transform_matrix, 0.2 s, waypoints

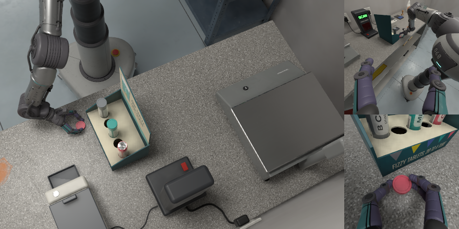R 196 -495 14, 81 11 -58, 25 -96 16, 25, tips 0 -19 97, 8 17 97, -8 18 97. L 298 71 373, -18 -83 -53, -98 21 1, 83, tips 0 50 96, 8 -49 97, -8 -49 97. Camera 487 -801 1239, -2 34 -94, 95 31 10
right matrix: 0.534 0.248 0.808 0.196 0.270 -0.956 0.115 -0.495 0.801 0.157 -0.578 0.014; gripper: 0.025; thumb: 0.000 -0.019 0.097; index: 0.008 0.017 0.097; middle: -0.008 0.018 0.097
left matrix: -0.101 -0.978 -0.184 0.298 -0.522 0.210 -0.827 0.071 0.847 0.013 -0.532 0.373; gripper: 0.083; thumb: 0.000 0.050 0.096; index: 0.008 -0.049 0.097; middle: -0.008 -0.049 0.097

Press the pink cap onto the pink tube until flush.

right gripper: 0.007; thumb: 0.000 -0.008 0.093; index: 0.008 0.010 0.095; middle: -0.008 0.009 0.094
left matrix: -0.101 -0.978 -0.184 0.298 -0.522 0.210 -0.827 0.071 0.847 0.013 -0.532 0.372
